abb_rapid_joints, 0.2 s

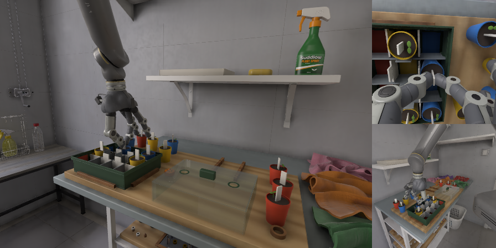R joints -33 29 21 115 -32 39 22, 398 395 105, 10 7 -99, 79 60 12, 0, tips 0 -12 175, 30 95 176, 0 8 177, -30 94 177. Torso joints 752. Base. Camera 326 -269 294, 42 89 -19, 91 -42 3
MoveAbsJ [-32.6,28.7,21.1,114.5,-31.8,38.8,21.7], vmax, fine, tool0;
g_MoveTo 0.0;
Set_thumb [0.0,-12.3,175.1];
Set_index [30.3,94.7,176.2];
Set_middle [0.0,8.5,177.4];
Set_ring [-30.3,94.4,176.7];
Set_torso [752.2];
Set_base [0.0,0.0,0.0];

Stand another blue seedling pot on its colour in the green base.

MoveAbsJ [-32.7,28.7,21.1,114.5,-31.8,38.8,21.7], vmax, fine, tool0;
Set_thumb [0.0,-14.0,175.3];
Set_index [30.3,94.2,175.8];
Set_middle [0.0,10.2,177.6];
Set_ring [-30.3,94.9,176.1];
Set_base [-0.1,0.0,0.0];
